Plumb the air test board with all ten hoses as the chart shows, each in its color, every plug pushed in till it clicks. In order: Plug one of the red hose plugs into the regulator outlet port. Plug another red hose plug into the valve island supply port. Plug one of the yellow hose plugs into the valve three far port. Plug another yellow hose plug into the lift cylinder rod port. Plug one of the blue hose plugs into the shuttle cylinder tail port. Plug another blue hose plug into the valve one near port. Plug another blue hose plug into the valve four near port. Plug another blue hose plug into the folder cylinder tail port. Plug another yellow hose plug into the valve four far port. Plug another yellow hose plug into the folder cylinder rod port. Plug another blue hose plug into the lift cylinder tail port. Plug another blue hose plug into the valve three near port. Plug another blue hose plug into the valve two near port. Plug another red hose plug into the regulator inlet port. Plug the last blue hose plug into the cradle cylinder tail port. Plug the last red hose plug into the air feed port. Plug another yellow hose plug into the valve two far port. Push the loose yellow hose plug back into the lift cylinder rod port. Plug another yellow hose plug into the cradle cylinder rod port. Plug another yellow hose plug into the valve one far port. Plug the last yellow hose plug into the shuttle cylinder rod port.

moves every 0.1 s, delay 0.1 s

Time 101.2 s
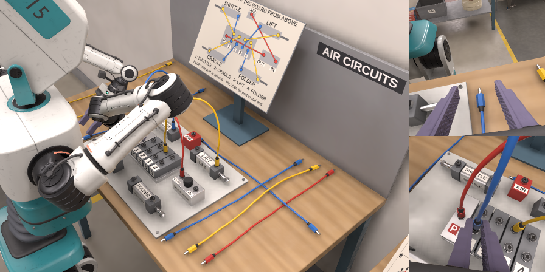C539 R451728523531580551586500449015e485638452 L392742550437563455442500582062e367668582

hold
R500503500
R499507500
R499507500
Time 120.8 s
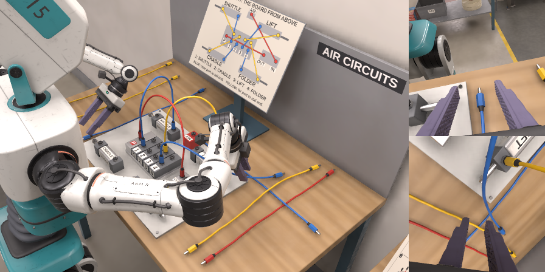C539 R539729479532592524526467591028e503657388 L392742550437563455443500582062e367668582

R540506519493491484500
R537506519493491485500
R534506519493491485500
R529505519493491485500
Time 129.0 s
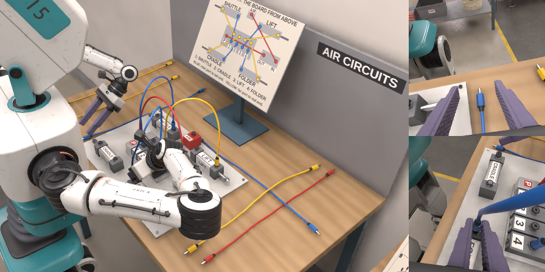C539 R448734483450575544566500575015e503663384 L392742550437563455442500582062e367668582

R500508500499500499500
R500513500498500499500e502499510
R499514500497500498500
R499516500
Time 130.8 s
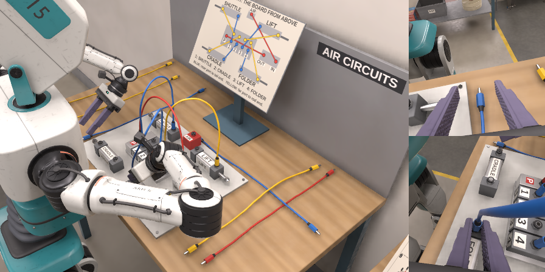C539 R448736483451575544566500575025e503663385 L392742550437563455442500582062e367668582

hold
R504493498
R510481492
R517476484497502500504
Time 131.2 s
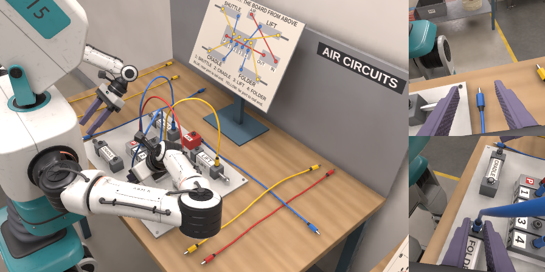C539 R449735483451575543566500575024e502663384 L392742550437563455442500582062e367668582

R522480477492505501500
R525489474488508500500e490489480
R527499473486510500500
R526505473484510500500
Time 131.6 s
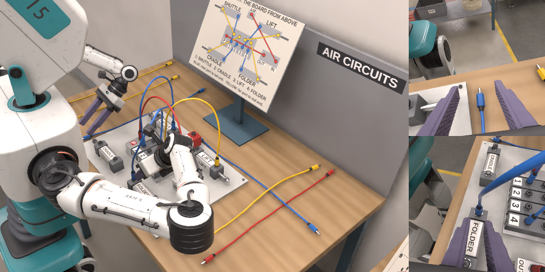C539 R458726474454579539571507570028e498659374 L392742550437563455442500582062e367668582

R524507473484510500500
R522506475484511499500
R520505477484511499500
R518505479484511500500
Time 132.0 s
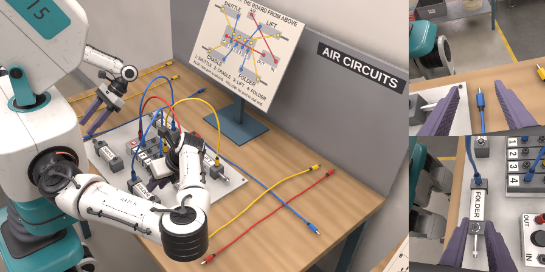C539 R468729462459587527581521554028e496658369 L392742550437563455442500582062e367668582

R517505480484511500500e502491507
R515504481484511499500
R513504483484510499500
R512504484484510499500
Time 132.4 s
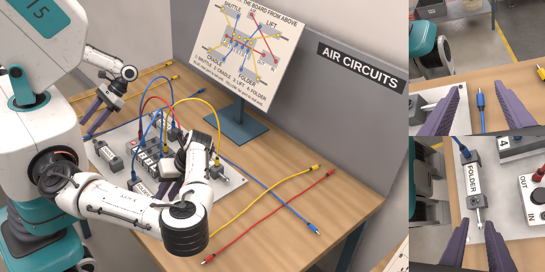C539 R476730453462592513589532533028e496656371 L392742550437563455442500582062e367668582

R511503485484511499500
R510502485484511500500
R509502486484511500500
R508502488485510499500
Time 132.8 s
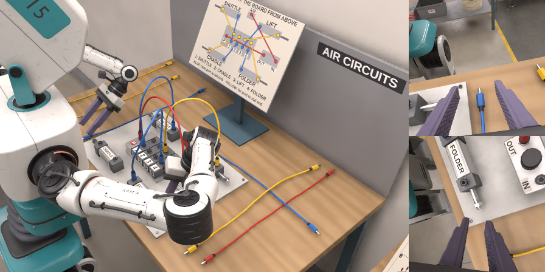C539 R480732446463593496593537509028e498653376 L392742550437563455443500582062e367668582

R507502488485510499500
R507502488484511500500
R507501489484511500500
R507501489485510499500e504494518
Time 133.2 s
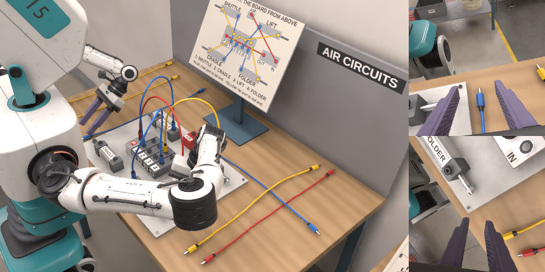C539 R484732441462590481592536485028e500651382 L392742550437563455443500582062e367668582

R507502489485510499500e503493516
R507501489485511500500
R508501489485511500500
R508502489485511499500
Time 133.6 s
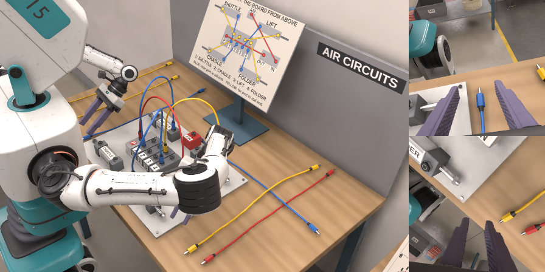C539 R487733436458584467588529462028e502650389 L392742550437563455443500582062e367668582

R508502489484510499500
R509502489484510500534
R510502488485511500500
R511502487485511499500
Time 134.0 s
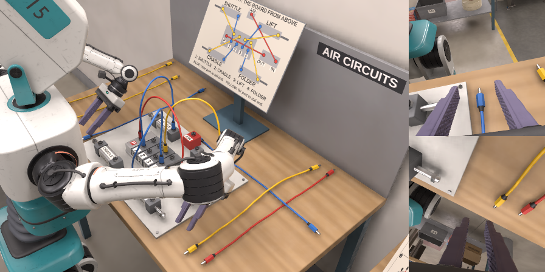C539 R491734431451575455580517443028e503651396 L392742550437563455443500582062e367668582

R511504487485510499500
R509511490487508500500
R506522493491506500500e504521511
R503523496e503519505
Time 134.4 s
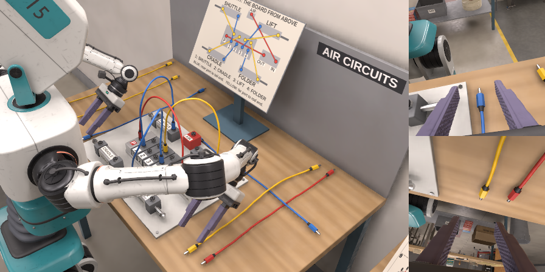C539 R495736426444564448570503429062e505655402 L392742550437563455443500582062e367668582

R501512498499500499500e501508502
R500502500500500499500e500501499
R500500501
hold
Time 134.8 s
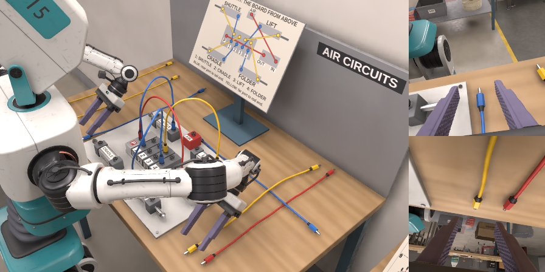C539 R496742425443562447568500427062e506660404 L392742550437563455442500582062e367668582

hold
R500498500500494500500
R500496501500488500500
R500495501500485500500
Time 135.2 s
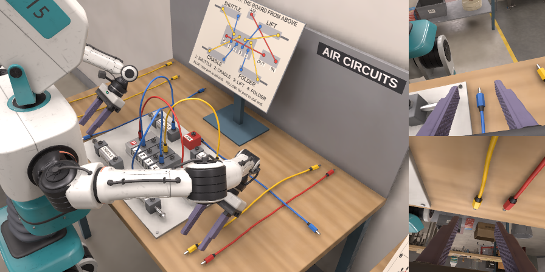C539 R496742425445563445571500429062e506660404 L392742550437563455442500582062e367668582

R500497500500486500500
R500504500501488500500
R500510500501491500500
R500508500
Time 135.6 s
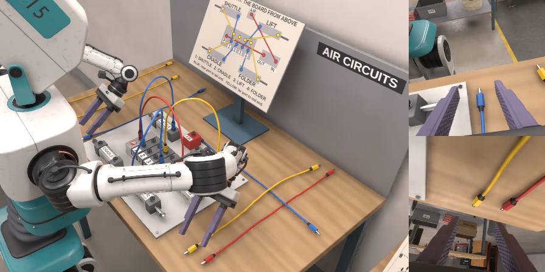C539 R496742425457563435584500445062e506659408 L392742550437563455442500582062e367668582

R500503501500499500500
hold
hold
R500499500500507500466
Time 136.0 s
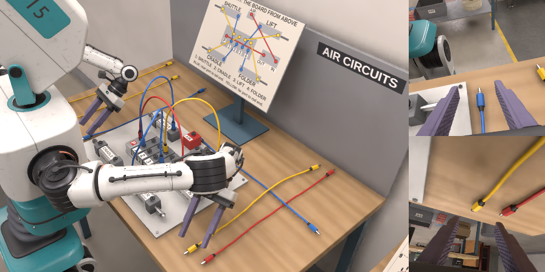C539 R496744425460563434586500449062e506660410 L392742550437563455443500582062e367668582

R499498500500514500500
R499499501500516500500e500500491
R499500501499516500500
R499504501499514500500
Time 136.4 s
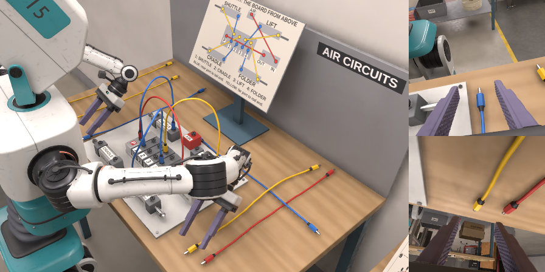C539 R496743425450563441576500435062e506660407 L392742550437563455442500582062e367668582

R500509501500512500500
R500514500500507500500
R500516500
R500516500
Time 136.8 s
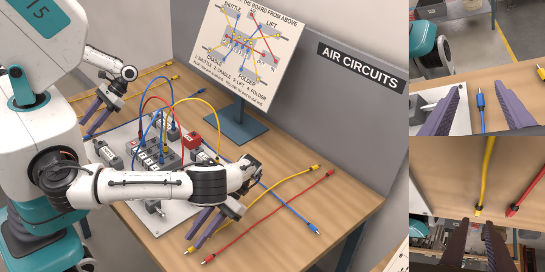C539 R496747426440563450564500423028e506663404 L392742550437563455442500582062e367668582

R500514500
R500509500
hold
hold
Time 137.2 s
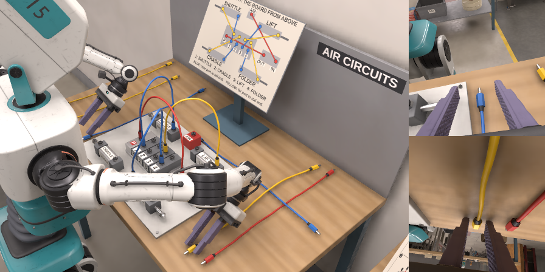C539 R496752426440562450564500423028e506667406 L392742550437563455442500582062e367668582

R500500500500500499473
hold
hold
hold
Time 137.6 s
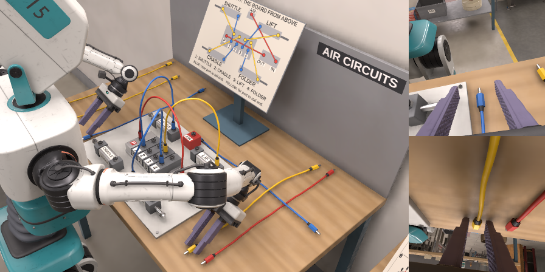C539 R495752426441563450564499423022e506666406 L392742550437563455442500582062e367668582

hold
R500501500500500500500
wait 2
R503486503502499500500
R506472506505497500500
R512468513510494499500
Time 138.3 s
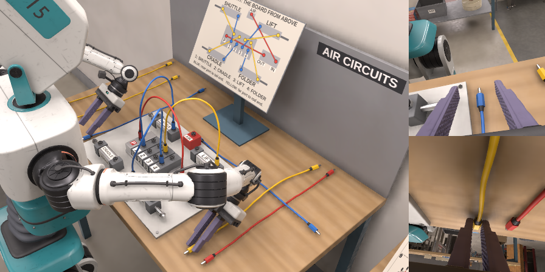C539 R496750426441563450564500423015e506665405 L392742550437563455442500582062e367668582

R517472519513491499500
R520475522514489499500
R520476522515489499500
R519476522515490498500
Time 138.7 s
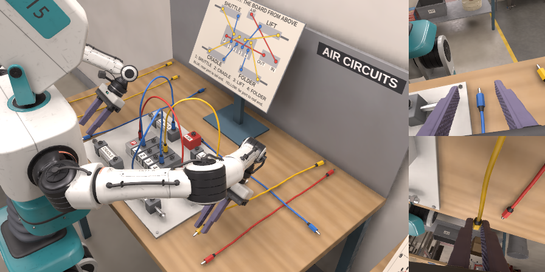C539 R503737434448573456574512433015e505658403 L392742550437563455442500582062e367668582

R518476523515490498500
R518476525515489499500e498487505
R517477525515489499500e498488505
R516477526515490498500e498490503
